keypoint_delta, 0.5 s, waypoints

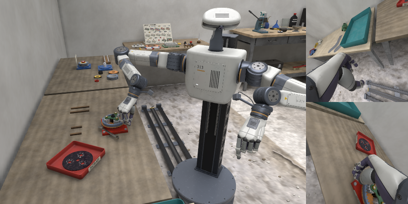R -132 626 1046, 2 100 2, -66 3 -75, 0, tips 15 45 123, 24 52 125, 6 53 124, -10 42 56, -22 42 51. L 331 543 693, 0 100 0, 66 0 76, 32, tips 15 -14 124, 15 -79 126, 6 -43 74, -9 -40 66, -21 -39 60. Base. Camera 705, 0 44 90, 100 1 0

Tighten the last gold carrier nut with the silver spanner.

R377527447580457582557491562t500485501i500511500m500510501r500499509l501498508 L499500500503500503497500496t500501500i500500500m500500500r500500500l500500500 B500500500
